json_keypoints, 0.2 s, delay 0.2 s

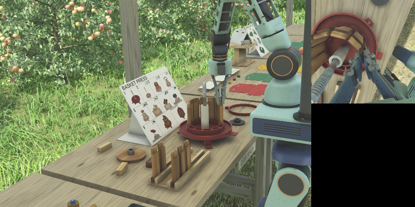R 341 -181 974, 0 0 -100, -87 -50 0, 7. Base. Camera -276 1368 1509, 50 -81 -31, -86 -51 -6
{"arm": {"points": [341.4, -181.3, 1094.3, 352.6, -174.6, 974.2, 329.5, -188.0, 974.3]}, "base": [0.0, 0.0, 0.000]}

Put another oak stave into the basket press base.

{"arm": {"points": [341.5, -181.4, 1092.6, 360.1, -170.3, 972.6, 322.1, -192.3, 972.7]}, "base": [0.0, -0.1, 0.000]}
